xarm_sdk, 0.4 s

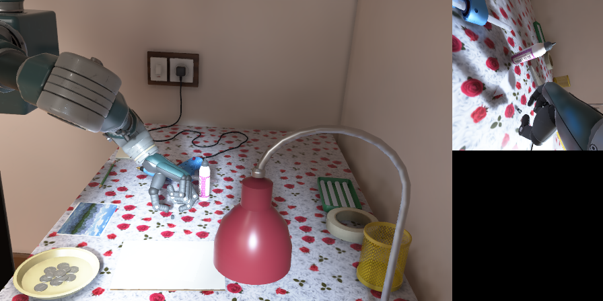R 442 -125 757, 9 -43 -90, 98 21 0, 9, tips 18 30 107, 18 65 108, 6 43 74, -10 40 66, -21 39 59. Camera 587 -990 1249, -4 93 -36, 100 6 4
arm.set_servo_cartesian([442.1, -125.1, 757.0, -179.9, 26.3, 102.4])
arm.set_gripper_position(80)
arm.move_thumb(17.7, 29.8, 106.8)
arm.move_index(17.5, 64.5, 107.7)
arm.move_middle(5.9, 43.3, 73.7)
arm.move_ring(-9.6, 40.4, 65.7)
arm.move_little(-21.1, 39.0, 59.4)

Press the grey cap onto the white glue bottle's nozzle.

arm.set_servo_cartesian([442.7, -126.3, 756.8, -180.2, 37.6, 102.3])
arm.move_thumb(17.6, 29.9, 106.7)
arm.move_index(17.6, 63.9, 107.6)
arm.move_middle(5.8, 43.5, 73.5)
arm.move_ring(-9.7, 40.5, 65.4)
arm.move_little(-21.0, 39.5, 59.1)
